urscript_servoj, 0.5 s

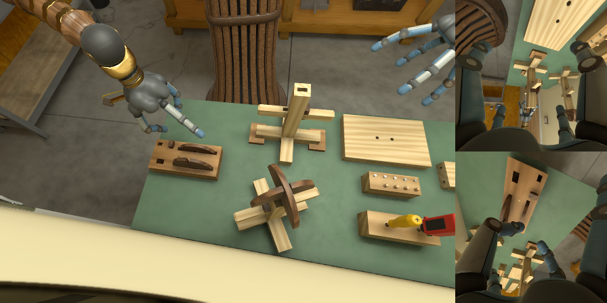R joints 63 82 -105 115 80 -69 -92, 606 -257 212, 5 19 -98, -82 57 7, 45, tips 0 -32 179, 146 0 158, 0 33 179, -143 0 160. L joints 94 61 -86 109 -84 89 68, 529 442 269, 10 -57 -82, 60 69 -41, 195, tips 0 110 179, 110 0 178, 0 -110 178, -109 0 179. Torso joints 468. Base. Camera 990 -24 802, -41 -7 -91, 1 100 -8
servoj([1.0966, 1.4304, -1.8313, 1.9997, 1.4043, -1.2076, -1.6078]) # right
rq_move(196) # right
set_thumb([0.000, -0.032, 0.179]) # right
set_index([0.146, 0.000, 0.158]) # right
set_middle([0.000, 0.033, 0.179]) # right
set_ring([-0.143, 0.000, 0.160]) # right
servoj([1.6477, 1.0633, -1.4968, 1.8944, -1.4682, 1.5565, 1.1914]) # left
rq_move(0) # left
set_thumb([0.000, 0.110, 0.179]) # left
set_index([0.110, 0.000, 0.178]) # left
set_middle([0.000, -0.110, 0.178]) # left
set_ring([-0.109, 0.000, 0.179]) # left
set_torso([0.468])
set_base([0.000, 0.000, 0.0000])

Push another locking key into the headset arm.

servoj([1.1666, 1.3653, -1.9057, 1.8628, 1.4388, -1.1056, -2.1748]) # right
set_middle([0.000, 0.032, 0.179]) # right
set_ring([-0.147, 0.000, 0.157]) # right
servoj([1.6470, 1.0634, -1.4969, 1.8935, -1.4682, 1.5566, 1.1912]) # left
set_index([0.110, 0.000, 0.179]) # left
set_middle([0.000, -0.110, 0.179]) # left
